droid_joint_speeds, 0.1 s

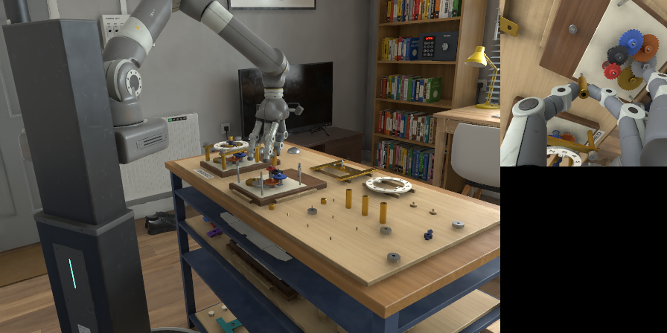R joints -11 46 -55 113 31 59 100, 459 -269 118, -6 0 -100, -99 11 6, 9, tips 0 -18 175, 30 95 176, 0 14 178, -30 94 176. Torso joints 835. Base. Camera -692 -810 461, 84 46 -30, 47 -88 -5

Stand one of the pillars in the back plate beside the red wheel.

[0.02, 0.03, 0.03, 0.01, 0.05, -0.04, -0.01, 1.00, 0.000, 0.000, 0.000, 0.000, 0.000, 0.000, 0.000, 0.000, 0.000, 0.000, 0.000, 0.000, 0.000, 0.000, 0.000, 0.00]
